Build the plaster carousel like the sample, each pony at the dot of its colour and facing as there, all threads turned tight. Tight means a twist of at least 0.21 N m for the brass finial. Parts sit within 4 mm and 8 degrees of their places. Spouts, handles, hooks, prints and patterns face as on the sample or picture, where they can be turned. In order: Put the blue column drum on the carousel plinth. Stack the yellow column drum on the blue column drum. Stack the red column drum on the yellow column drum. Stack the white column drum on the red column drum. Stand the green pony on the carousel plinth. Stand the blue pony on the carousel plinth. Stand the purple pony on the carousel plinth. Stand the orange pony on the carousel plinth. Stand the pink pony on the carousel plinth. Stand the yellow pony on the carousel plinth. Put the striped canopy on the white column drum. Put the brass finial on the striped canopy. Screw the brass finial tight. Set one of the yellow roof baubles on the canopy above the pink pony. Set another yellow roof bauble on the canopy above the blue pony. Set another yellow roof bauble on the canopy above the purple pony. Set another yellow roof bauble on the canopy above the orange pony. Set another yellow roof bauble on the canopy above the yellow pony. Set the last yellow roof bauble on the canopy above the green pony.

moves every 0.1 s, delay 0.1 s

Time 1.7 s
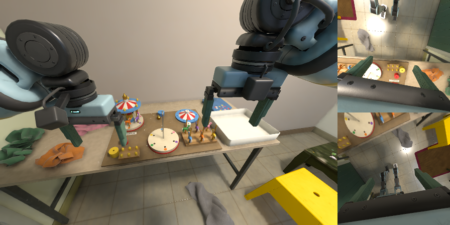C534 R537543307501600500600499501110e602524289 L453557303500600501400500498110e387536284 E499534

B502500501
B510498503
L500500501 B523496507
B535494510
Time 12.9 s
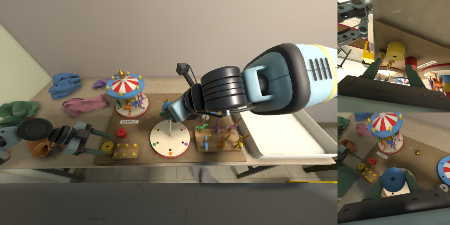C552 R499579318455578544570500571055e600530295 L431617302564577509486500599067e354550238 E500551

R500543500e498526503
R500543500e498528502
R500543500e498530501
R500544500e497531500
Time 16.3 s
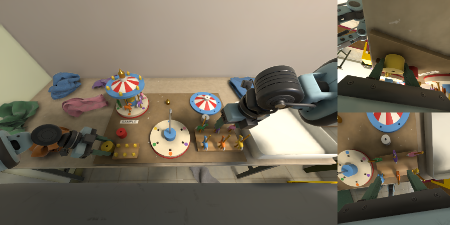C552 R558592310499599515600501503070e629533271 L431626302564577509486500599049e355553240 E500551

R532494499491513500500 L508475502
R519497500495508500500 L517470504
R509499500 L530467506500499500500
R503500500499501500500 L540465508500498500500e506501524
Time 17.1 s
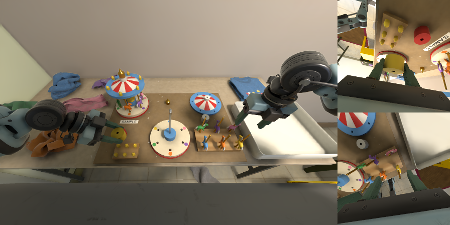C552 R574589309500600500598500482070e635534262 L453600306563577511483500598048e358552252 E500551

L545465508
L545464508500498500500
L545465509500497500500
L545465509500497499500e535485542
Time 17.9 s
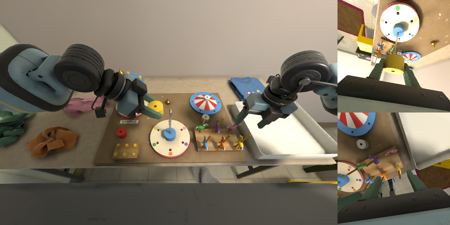C552 R574589309500600500598500482070e635534263 L492570313562577516476500597048e384544288 E500551

L520489504
L511498502
hold
hold
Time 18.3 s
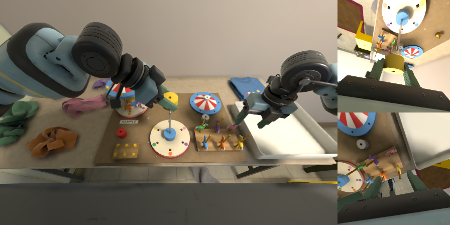C552 R574589309500600500598500482070e634534262 L501564315562577517474500597049e394541294 E500551

L500500500
hold
hold
L500503500
L500507501
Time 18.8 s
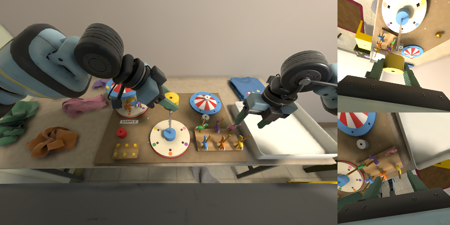C552 R574589309500600500598500482070e635534262 L502565315562577517474500597049e394541295 E500551

L500510502500500499500
L500512502
L500512501
L500511500e499502499
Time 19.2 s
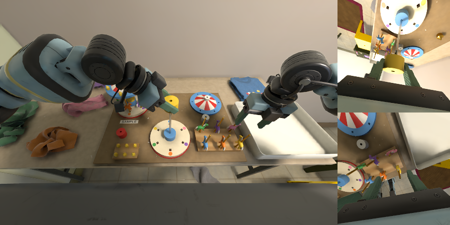C552 R574589309500600500598500482070e635534262 L502569316562576517474500597048e394543294 E500551

L500515500
L500522500
L500533500
L500540500
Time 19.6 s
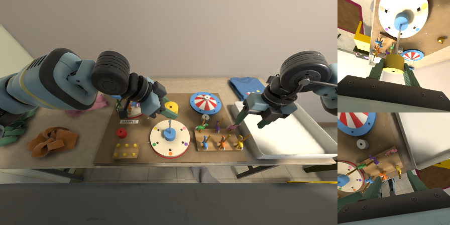C552 R574589309500600500598500482070e635534263 L502577316562576517474500597049e393547294 E500551

L500544500500499500500
L500544500e499522495
L500545499e499521495
L500544499
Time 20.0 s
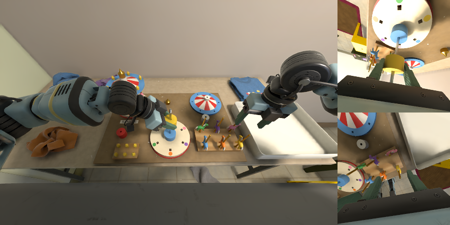C552 R574589309500600500598500482070e635534263 L502594316562576517473500596048e392557292 E500551

L500538499
L500529500
L501519500
L500511500
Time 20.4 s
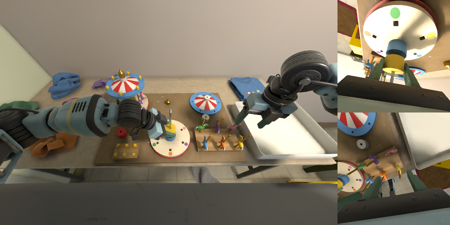C552 R574589309500600500598500482070e635534262 L502612316562576517473500596048e393565290 E500551

hold
hold
hold
L500500500500500500516
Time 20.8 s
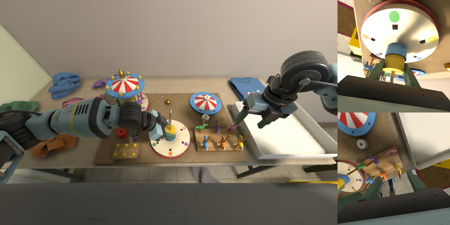C552 R574589309500600500598500482070e635534262 L502613316562576517473500596048e393567289 E500551

hold
hold
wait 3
L496498499
L491495497
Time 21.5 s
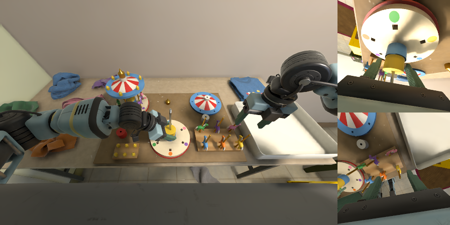C552 R574589309500600500598500482070e635534262 L502613316562576517473500596064e393567289 E500551

L485490496
L478487495
L471489497500497500500
L466495500500492500500e472490479
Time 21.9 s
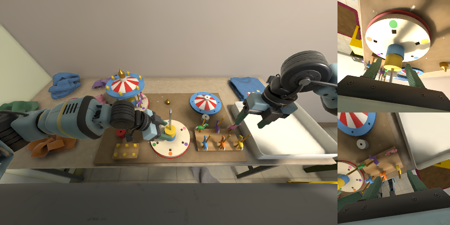C552 R574589309500600500598500482070e634534262 L495610314562576517473500596064e387564286 E500551

L457501505499487500500
L450506509500483500497
L445510510500480500500
L444509510500479500500
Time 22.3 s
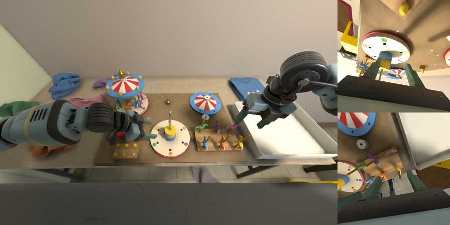C552 R574590309500600500598500482070e634534263 L477610316558576528456500590061e374562274 E500551

L445509510499479501500
L446509510500480501500
L452509509500482500500
L460509507500486500500
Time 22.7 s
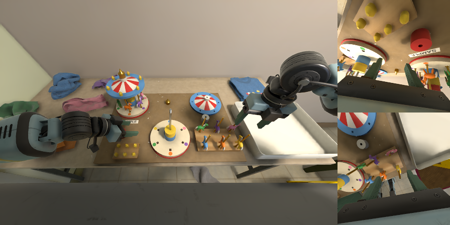C552 R574590309500600500598500482070e635534263 L453613320546577544431500572061e362560258 E500551

L474509505500491500500
L486508503500495500500
L495505501
L499502500500499501500
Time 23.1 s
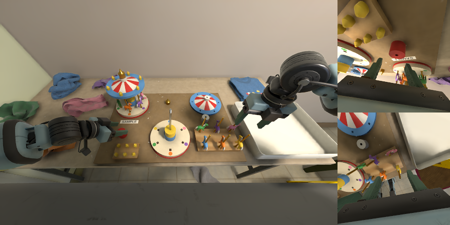C552 R574590309500600500598500482070e635534263 L441617323540576551421500561061e359558250 E500551

hold
hold
L500504500e500498502
L499509499
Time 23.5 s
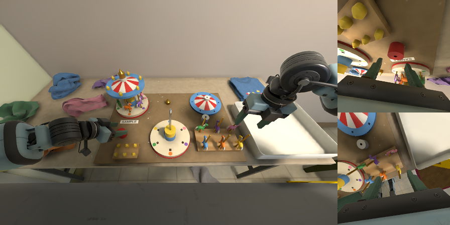C552 R574590309500600500598500482070e634534263 L441618323538577551420500560061e359558250 E500551

L499516499
L499521499
L499519500
L500513500500500500469
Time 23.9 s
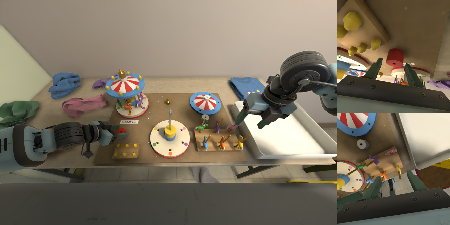C552 R574589309500600500598500482070e635534263 L440624322539577551420500560061e359560251 E500551

L500506500
hold
hold
hold
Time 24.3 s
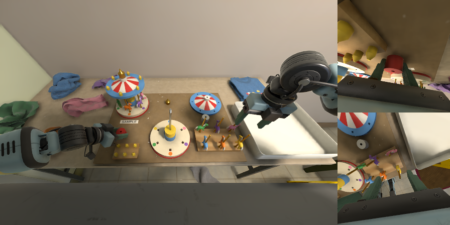C552 R574589309500600500598500482070e634534263 L440627322539577551420500560043e360561251 E500551

R499501502501504499500 L500497500
R498502506502509499497 L500493500
R497503511504517499500 L500486500
R496504516507525498500 L501480500
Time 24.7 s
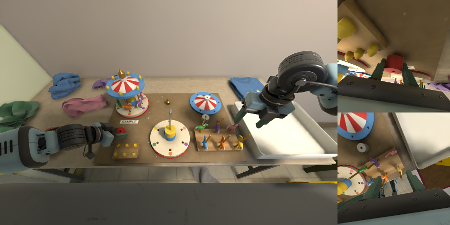C552 R573590310501600501597500475067e634534264 L440626322539577551420500560043e360561251 E500551

R494504520508532496500e490495516 L510472500
R494505523508536494500e483494524 L520466498500501500500
R494506524508538493500e480495527 L532462497500502500500
R495507523507539492496 L541460497500503499500
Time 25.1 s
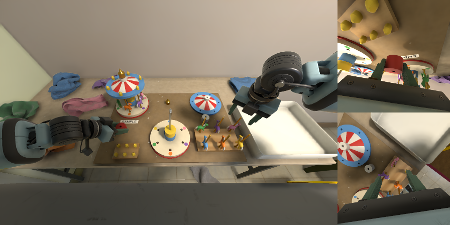C552 R571592320512599511572499431067e629532270 L446612322539577551421499561043e360558253 E500551

R495505522506539492500 L545460497500503500500e520497539
R495506521504538491500 L545460496500503500500e524494542
R495506520503538490500 L544460496500503500500e528492542
R493507519501538489496 L544460496500503500500e532490542
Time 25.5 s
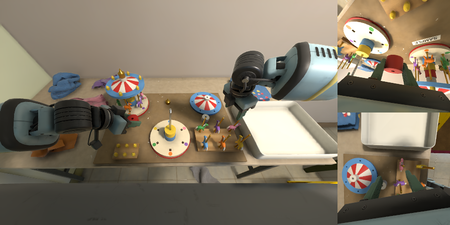C552 R569594329530595506522499402063e618531283 L465595320541577549423500564043e368557268 E500551

R491508517500538489500 L544460497500503500500e536486542
R489513514498538489500e457502526 L544460497499503499500
R487516512497538490500e454502524 L544460496500503499500
R484518511496538491496e452505521 L542461496500503500500
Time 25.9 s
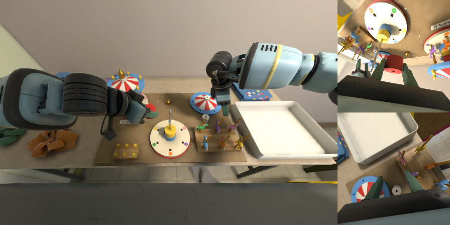C552 R565599336543589483465499406059e600533296 L484577319544577547426500567043e383551286 E500551

R481522509494536492500e452517518 L536469497500502500500
R479523508494534492500 L529475498500502500500
R480525505494530494500 L519486498
R481524503495526496500 L511494499
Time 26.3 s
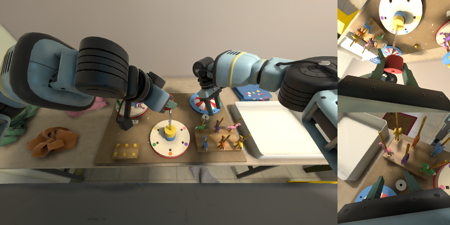C552 R558607340538582457426499433055e579540304 L498566317544577546428500570043e399543297 E500551

R484522502495521497500 L506500500
R489519501497513498500 L503501500
R494513501499507499500
hold
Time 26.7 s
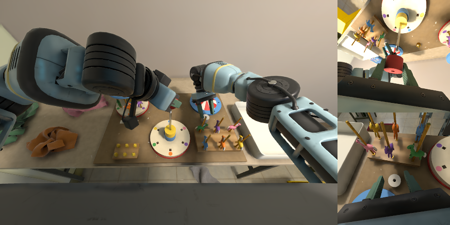C552 R551617341525577441408500460055e565552305 L501565317545577546428500570043e403542299 E500551

hold
hold
hold
L500503500
R500501500 L500507500
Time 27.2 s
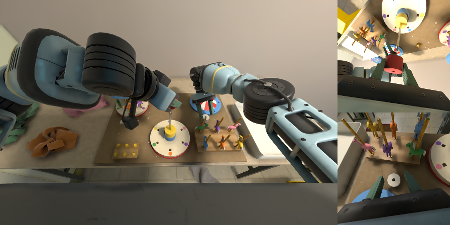C552 R550617341525577441408500461055e563554305 L501565317545577546429500570043e402542299 E500551

L500510500
R500500500 L500512500
L500512500
L500511500
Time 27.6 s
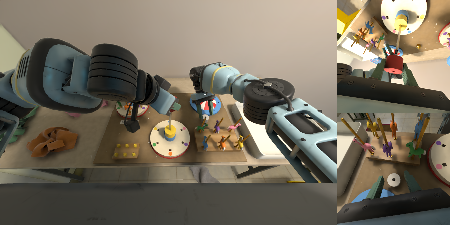C552 R550617341525577441408500461055e563554305 L501569317545577546428500570043e402544299 E500551

L500515500
L500523500
L500535500
L500543500e496525495
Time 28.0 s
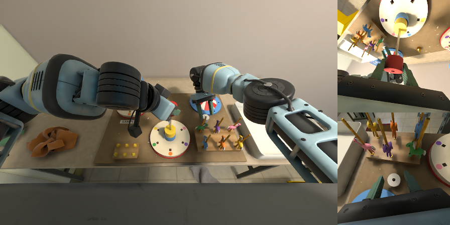C552 R550617341525577441408500461055e563554305 L501576317545577546428500570043e402549298 E500551

L500546500e496525494
L500545499
L500540499
L500533500
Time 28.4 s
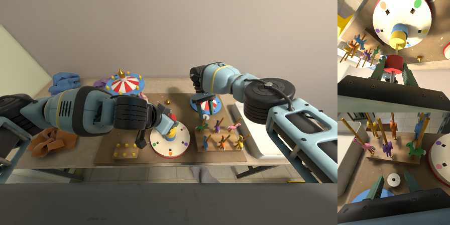C552 R550617341525577441408500461055e563554305 L501595317545577546429500570043e400560295 E500551

L500521500
L500511499
hold
L500501500
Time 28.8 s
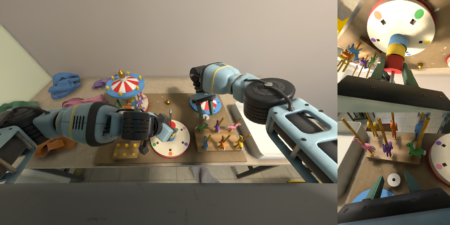C552 R550617341525577441408500461055e563554305 L501605317545577546429500570043e400567293 E500551

hold
hold
L500501500500500500515
hold
hold
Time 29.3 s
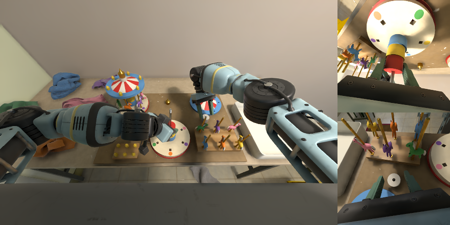C552 R550617341525577441408500461055e563554305 L501605317545577546429500570053e400567293 E500551

hold
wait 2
R501504500 L497497497
R502509499 L494494493
R502515499 L489490489
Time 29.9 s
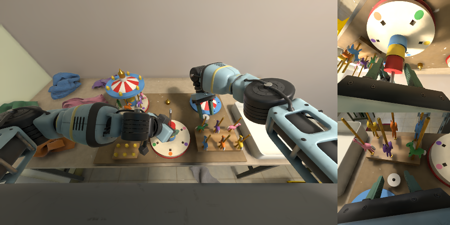C552 R551618341525577441408500461055e563554305 L501605317545577546429500570058e399567293 E500551

R502519499 L483487486
R501518499 L475486486498502502500e476483491
R501512500500500500469 L468488489495505505500e471476488
R500505500 L458491494492509509500e466471483
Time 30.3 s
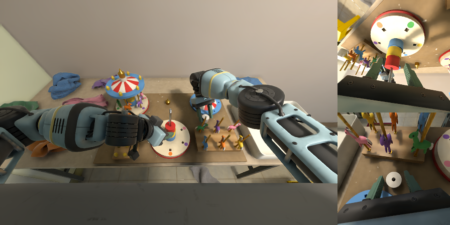C552 R551625341525577441408500461055e560559304 L493600311544578545429500571058e392563290 E500551

L449493497490511512500e462470477
R500500500 L444492498490512513500e464471473
L443491498490512514500
L442492499490512515500
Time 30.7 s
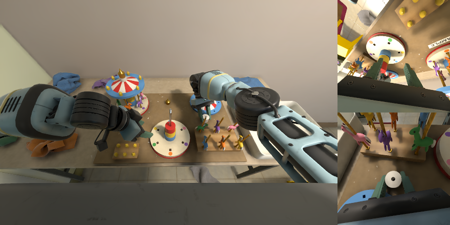C552 R551626341525577441408500461037e559560304 L473596309537589528441499580058e377551281 E500551

L442492499491513515500
R500497500 L441492500491513516500
R500493501 L442491500492512516500
R500486501 L448491500494511515500
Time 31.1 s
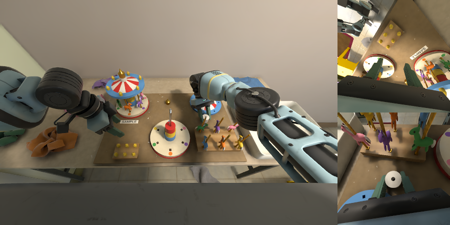C552 R551626341525577441408500461037e560560304 L448593308520598509457500590058e368544271 E500551

R499479499500502500500 L456493500495509513500e494491490
R493470496500509500500 L469496501497506510500e496493494
R485462492499519500500 L481498501498504506500
R476457486499529500500 L491499500499502503500
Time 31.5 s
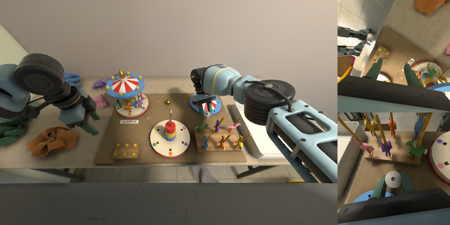C552 R550617340522577440406500466037e566553305 L429589308503600501469500595058e364541265 E500551

R468455483500537500500
R464456481499541500500e543475492
R462457481499542500500
R460458481499542500500
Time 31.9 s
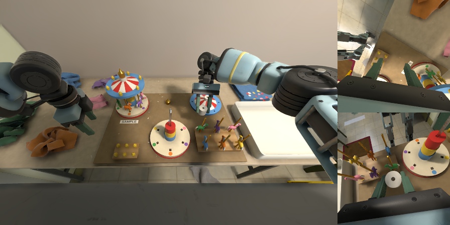C552 R537599333490577437401500516037e582543303 L427589308500600500470500596058e364540265 E500551

R459460481499542500500
R459461482499542500500
R460462482499542500500
R460462483499542501500e524467481
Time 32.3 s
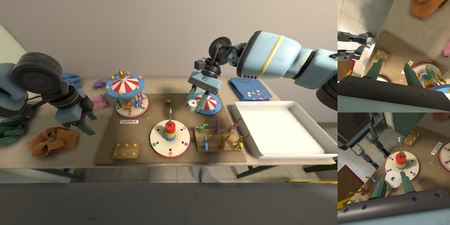C552 R520583325456577455429500570037e599533297 L427589308500600500470500596058e364540265 E500551

R462464484500541501500
R467470486500536500500
R474477488499529500500
R483488492499519501500
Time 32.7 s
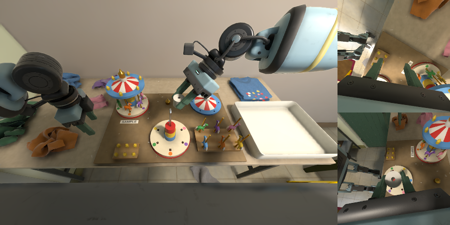C552 R504568319438577487480500598037e605518290 L427589308500600500470500596058e364540265 E500551

R491498496500510501500
R496502499500504500500
hold
hold
